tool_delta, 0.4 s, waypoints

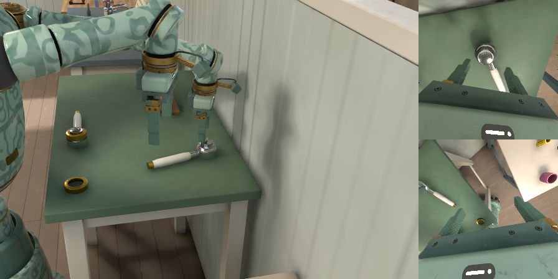R -79 418 796, -1 100 1, -12 1 -99, 110. L 11 602 1116, 0 100 0, -12 0 -99, 76. Camera 1548, 2 49 87, 100 -5 0

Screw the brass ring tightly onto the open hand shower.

R500500500 L379585488500500500500
